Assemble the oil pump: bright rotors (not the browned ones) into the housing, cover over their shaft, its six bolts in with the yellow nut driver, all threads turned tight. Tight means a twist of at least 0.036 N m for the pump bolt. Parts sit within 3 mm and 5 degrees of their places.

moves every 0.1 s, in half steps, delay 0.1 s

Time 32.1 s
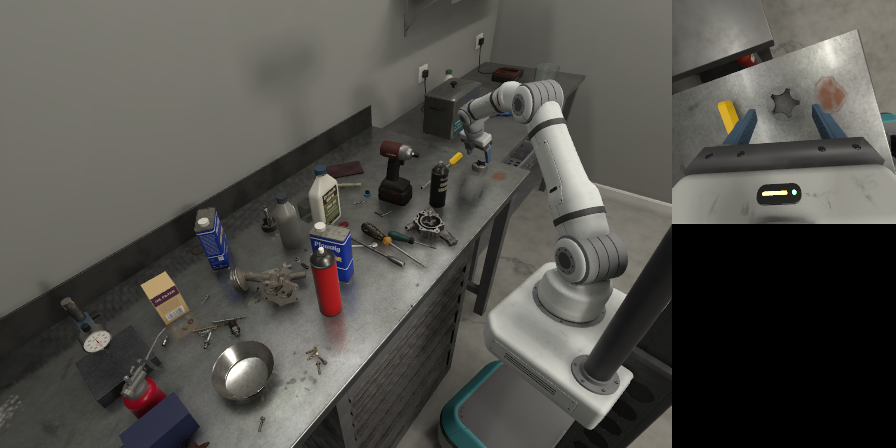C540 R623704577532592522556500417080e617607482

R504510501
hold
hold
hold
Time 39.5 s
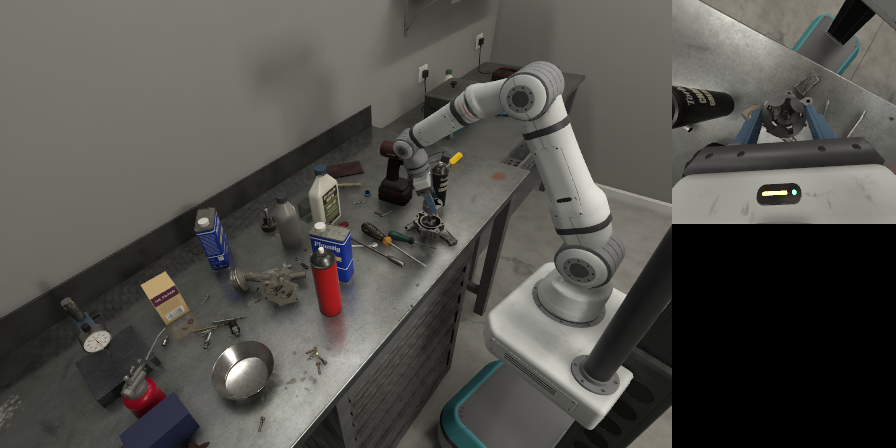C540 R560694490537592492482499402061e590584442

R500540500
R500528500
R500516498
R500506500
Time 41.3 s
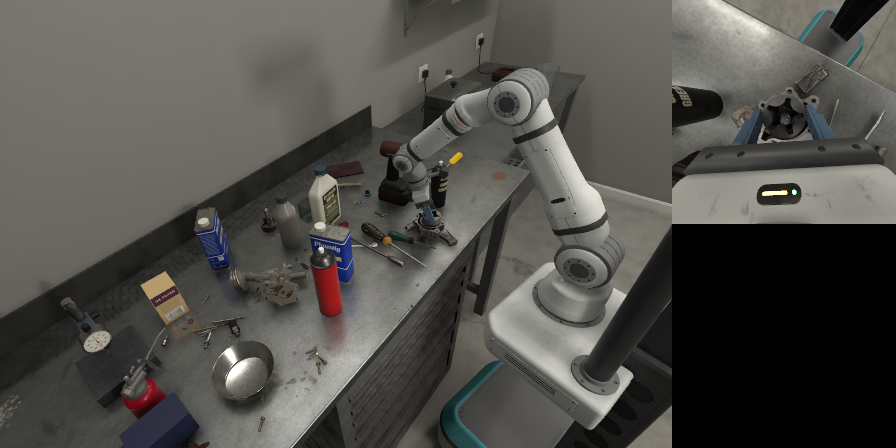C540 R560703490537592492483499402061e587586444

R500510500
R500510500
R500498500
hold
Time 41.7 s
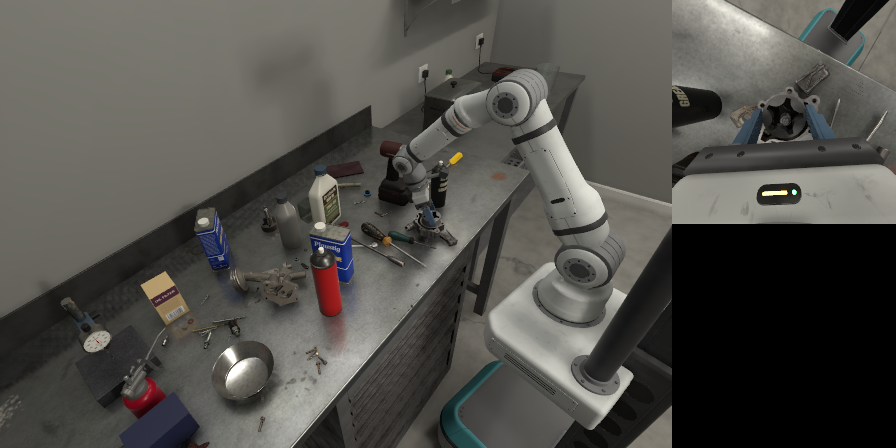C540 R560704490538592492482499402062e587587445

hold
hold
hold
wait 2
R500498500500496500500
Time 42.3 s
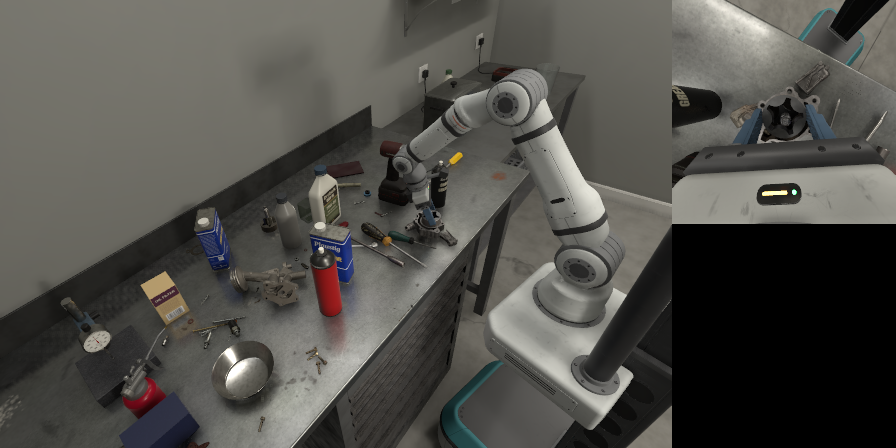C540 R560704490537592492483499402062e587587445

R500498498500492500500
R500498498500496500500
R500498498500502500500
R500500500500508500500
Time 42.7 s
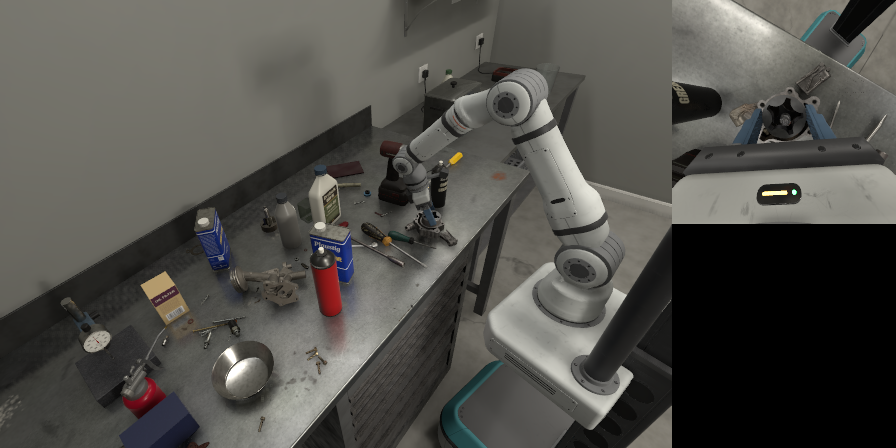C540 R560704490538592493485499401062e587587444

R500500500500512500500
hold
R500500502500502500500
R500500502500494500500
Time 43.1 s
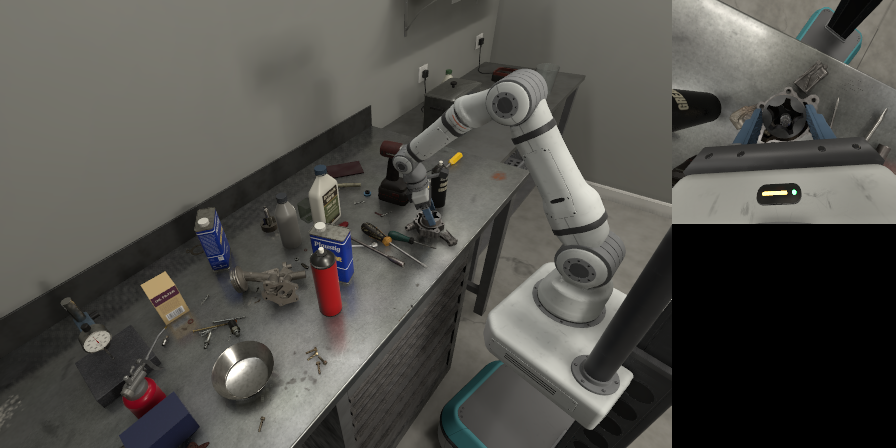C540 R560704490537592491480498402062e587587445

R500498502500490500500
R500498500502490500500
R500498498502494500500
R500498498500500500500
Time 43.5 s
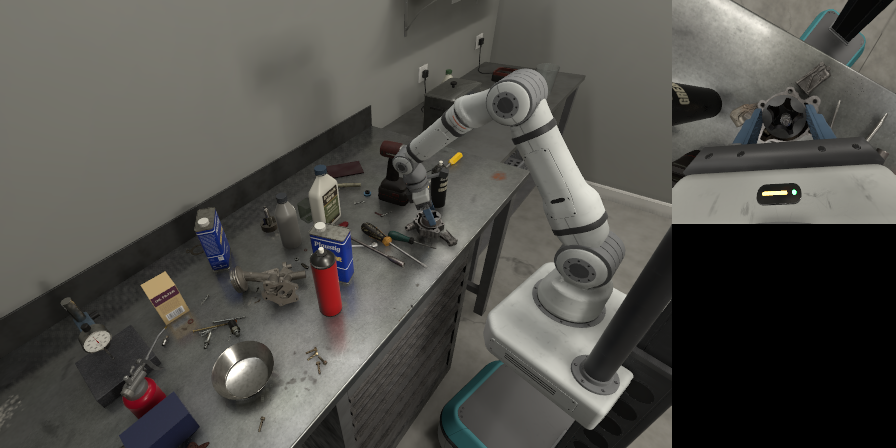C540 R560704490537593493485499401062e587587444

R500498500498508500500
R500500500500512500500
R500500500500510500500
R500498500500502500500
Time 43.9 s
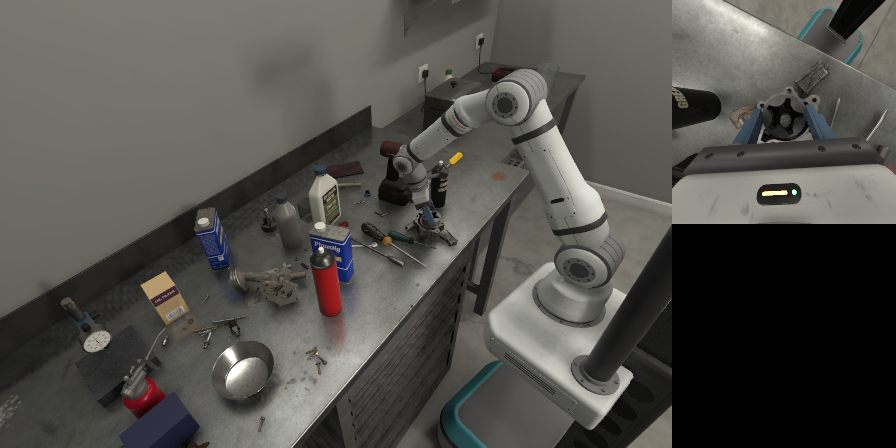C540 R560704490537593491480498402062e587587445

R500498500500496500500
R500498502500490500500
R500500500500488500500
R500500500500494500500
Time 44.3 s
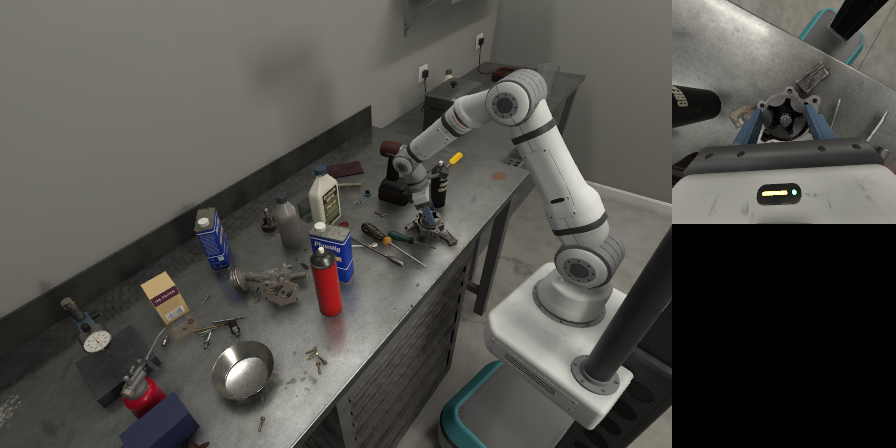C540 R560704490537593492485498401062e587587445

R500500498500502500500
R500498498500506500500
hold
R500498500
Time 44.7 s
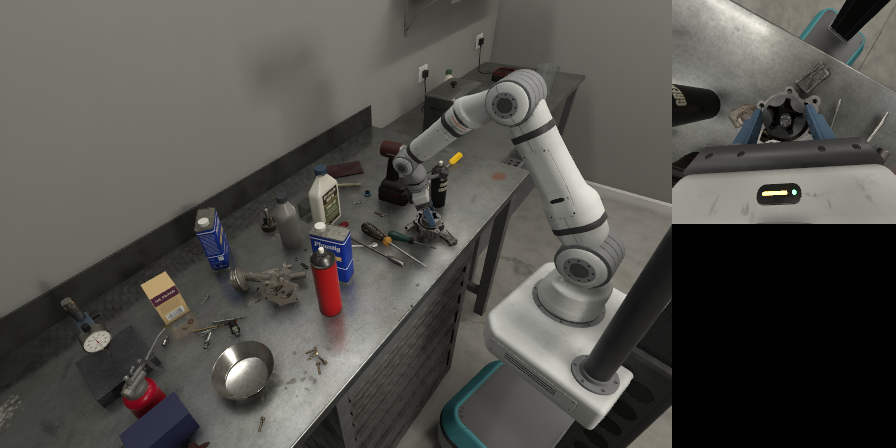C540 R560704490537593492483498401062e587587445

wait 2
R500500500
R500504500
R500506500
R500506500
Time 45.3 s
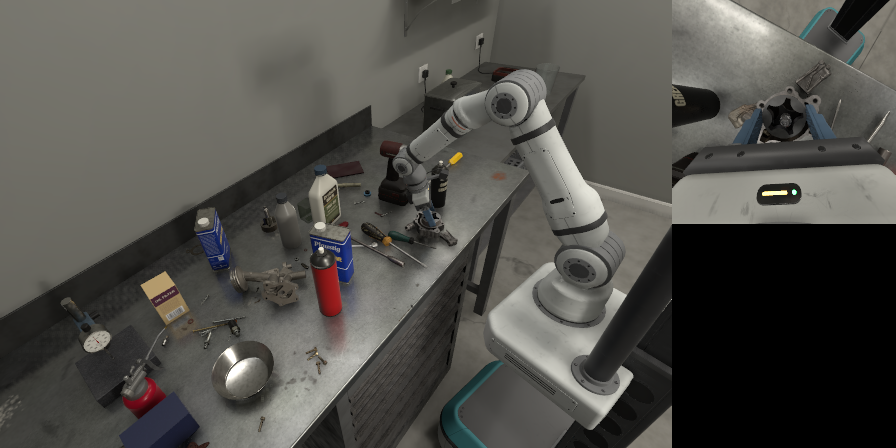C540 R560705490537593492483498401062e587587445

R500504498
R500502498
R500498500
hold
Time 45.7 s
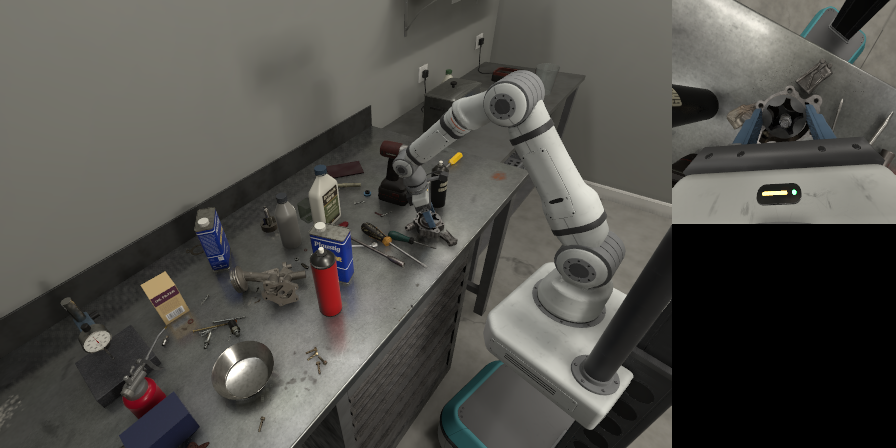C540 R560706490537593492483499401062e586588445

hold
hold
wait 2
R500500498500500500512
hold
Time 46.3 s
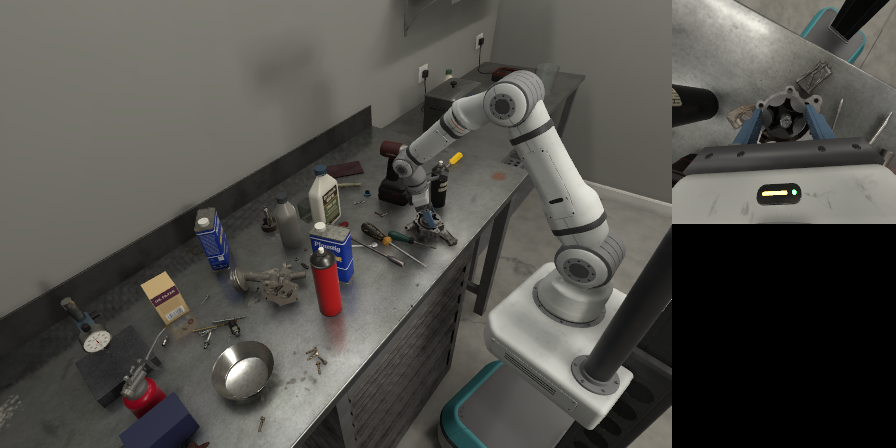C540 R560706490537593492483498401062e586588446

hold
hold
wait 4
R500492500
R498482502
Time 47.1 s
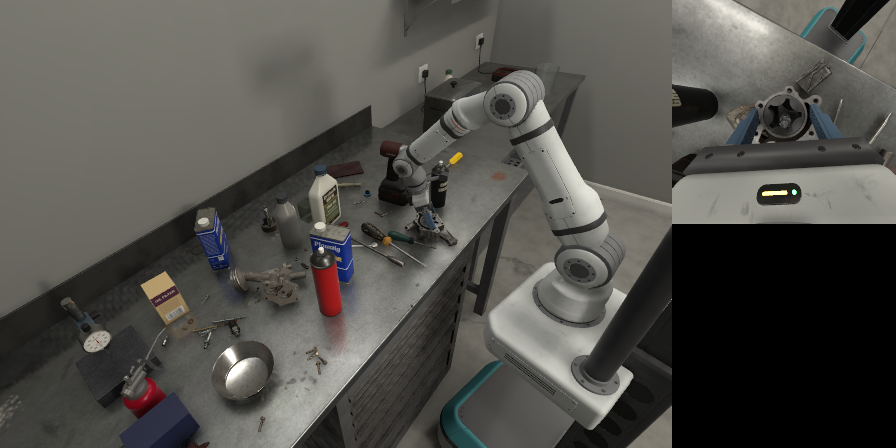C540 R560706490537593492483498401073e586588446

R496466501
R494454501
R492434500
R490418500500500500527
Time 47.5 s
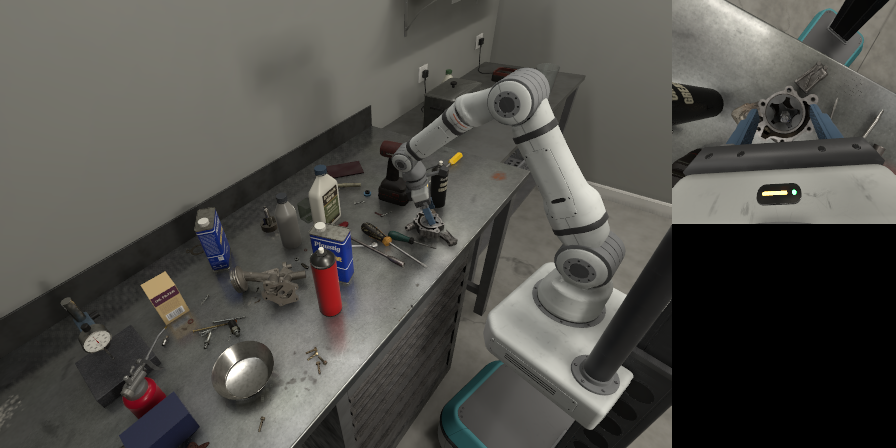C540 R559699490537593492483498401074e589585442

R490400498500498502500
R487388495498496502500
R481382492498492502500
R472386488497486503500
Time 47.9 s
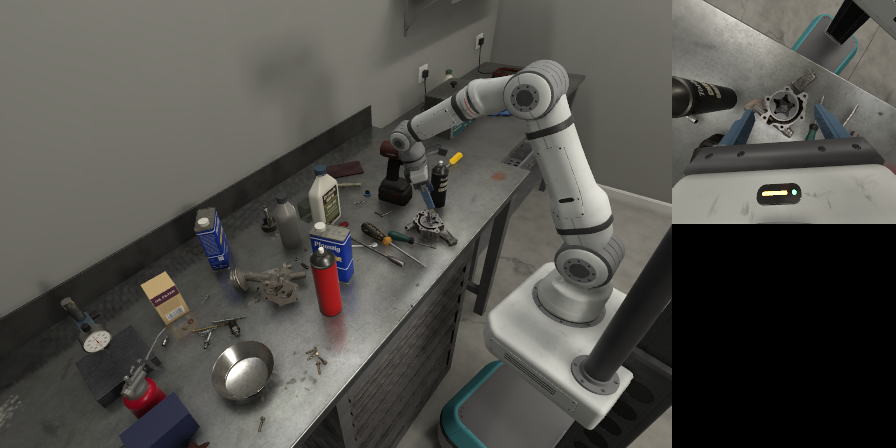C540 R557681490536593492484498401091e594580437

R452408477496476507500
R429434467496468511500
R403464455495456513500
R386486447496448518500
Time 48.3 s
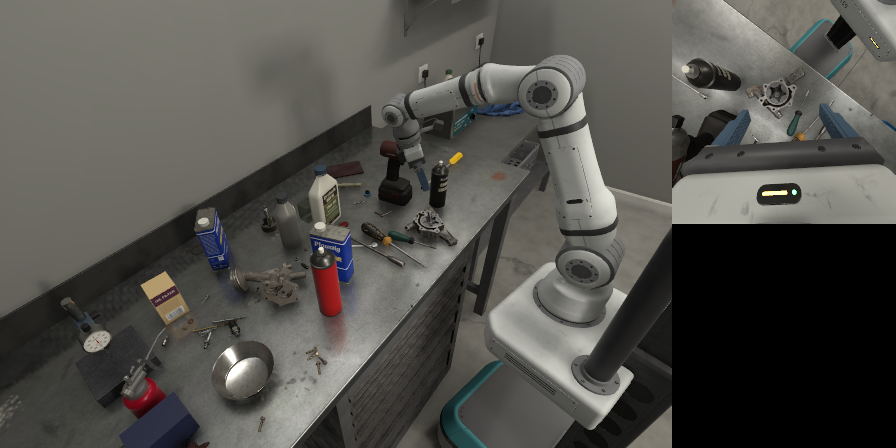C540 R547662485532594496500495400101e596577430

R378498441496442520500
R374502438494440519500
R374502438494440519500
R372504438493440521500
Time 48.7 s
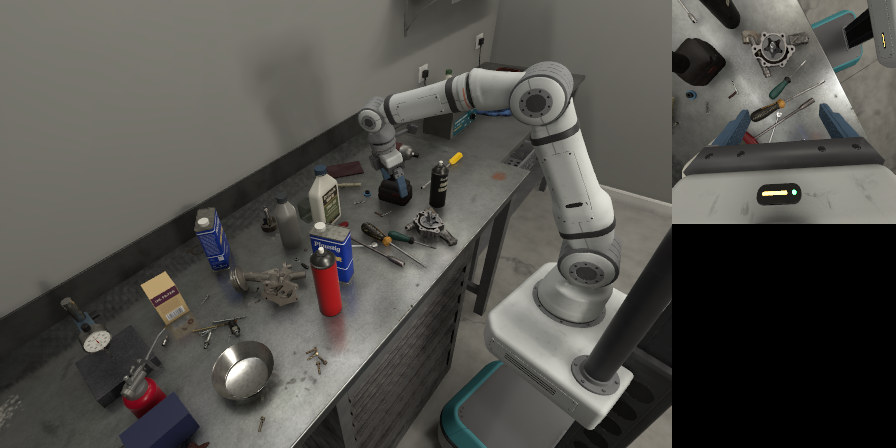C540 R524660474521598503538495408101e589579426

R372500436493440521500
R372502436493440521500
R370502438493440521500
R372502438493440521500
